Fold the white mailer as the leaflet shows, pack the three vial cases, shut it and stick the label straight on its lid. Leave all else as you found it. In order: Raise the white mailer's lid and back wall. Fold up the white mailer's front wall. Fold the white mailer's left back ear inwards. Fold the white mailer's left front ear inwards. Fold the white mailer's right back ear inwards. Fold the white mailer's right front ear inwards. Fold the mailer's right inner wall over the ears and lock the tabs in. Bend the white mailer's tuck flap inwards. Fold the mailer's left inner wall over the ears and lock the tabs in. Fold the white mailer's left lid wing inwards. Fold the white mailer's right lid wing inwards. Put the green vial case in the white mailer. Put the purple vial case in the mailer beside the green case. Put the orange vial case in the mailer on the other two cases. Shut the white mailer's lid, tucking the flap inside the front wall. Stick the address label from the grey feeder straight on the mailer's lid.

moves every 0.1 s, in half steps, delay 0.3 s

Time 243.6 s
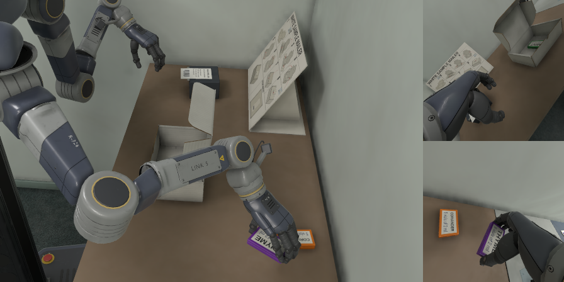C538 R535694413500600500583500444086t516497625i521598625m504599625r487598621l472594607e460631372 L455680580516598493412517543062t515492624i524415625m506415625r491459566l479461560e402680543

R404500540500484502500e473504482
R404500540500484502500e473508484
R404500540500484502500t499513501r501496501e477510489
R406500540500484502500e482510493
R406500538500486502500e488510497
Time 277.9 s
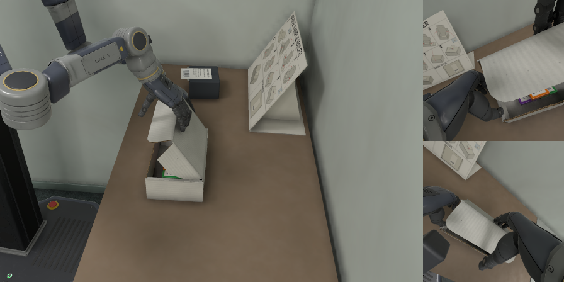C538 R475671493480598501598520495096t515491624i521605624m504606625r487604622l472603603e416616427 L481699526498596473400497497049t515485625i521421626m505421625r488421622l472419609e400679587

R478522501499500486500t500500501i500501500m500499500r500502500l501500500 Lt498498499
R484522501499500488500t500505500i500492501m500493500r500499500l500499500
R488520501499500488500t500505500i499489501l500498501 Li500495500
R490520501499500488500r500499500 Li500496500
R492516502499500490500t500503500m500498500r500499500l500498501
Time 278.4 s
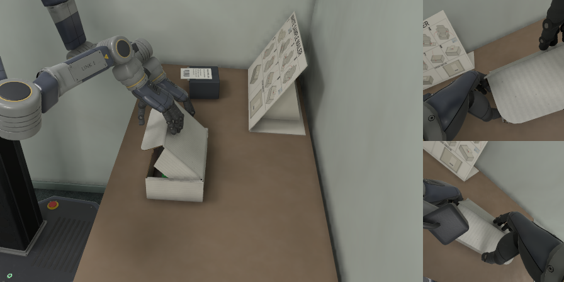C538 R470677493494600500600506495079t515506625i521599626m504601626r488595622l472596606e411620424 L481699526499596473400498497049t515485624i521420626m505421625r488421622l472419609e400679587

R494514502500500492500t500503500i500494501m500497500l500497501e494506496
R496512500500500492500
R496510500500500492500t500502500i500494500l500498501 Li500497501
R496510500500500492500t500502500m500498500
R498510500500500492500t500502500i500495500m500498500r500499500l500498501
